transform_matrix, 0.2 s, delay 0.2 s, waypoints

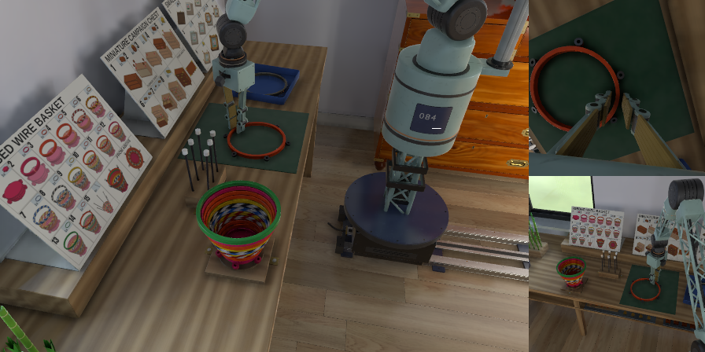R 328 -688 32, 0 0 -100, -49 -87 0, 27. Base. Camera 1506 -341 859, -74 -15 -66, -20 98 0
matrix: 0.871 -0.492 -0.002 0.328 -0.492 -0.871 0.003 -0.688 -0.003 -0.001 -1.000 0.032; gripper: 0.027
base: 0.000 0.000 0.000

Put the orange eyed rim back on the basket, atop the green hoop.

matrix: 0.871 -0.492 0.003 0.329 -0.492 -0.871 0.001 -0.687 0.002 -0.002 -1.000 0.033; gripper: 0.000
